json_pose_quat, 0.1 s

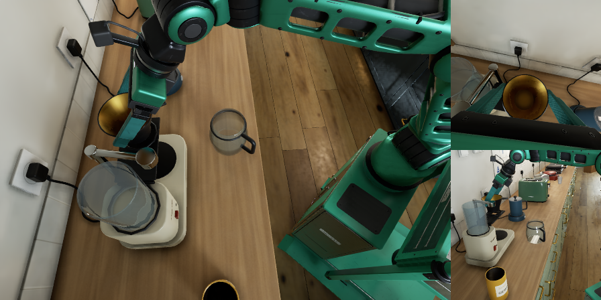R 808 479 264, 39 45 -80, 76 -65 0, 109. Camera 446 554 697, 31 -33 -89, -75 -66 -2
{"arm": {"position": [0.808, 0.479, 0.264], "rotation": [0.131, -0.863, -0.394, -0.286], "gripper": 0.109}}

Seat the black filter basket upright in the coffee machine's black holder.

{"arm": {"position": [0.808, 0.478, 0.262], "rotation": [0.130, -0.864, -0.395, -0.285], "gripper": 0.095}}
